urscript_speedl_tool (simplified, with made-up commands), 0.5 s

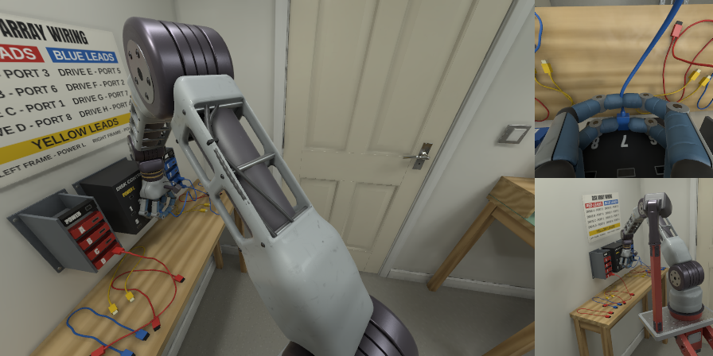R -370 452 508, -8 100 -3, -17 -5 -98, 0, tips 18 -6 129, 18 4 129, -18 13 129, -18 -15 130. Base. Camera 1414, 0 51 86, 100 0 0

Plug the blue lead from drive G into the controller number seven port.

speedl(in_tool([0.003, -0.001, 0.000, 0.00, 0.00, 0.00]), a=5)
rq_move(212)
set_thumb([0.000, -0.057, 0.026])
set_index([0.000, 0.077, 0.041])
set_middle([0.000, 0.061, 0.038])
set_ring([0.000, -0.060, 0.039])
set_base([0.000, 0.000, 0.000])
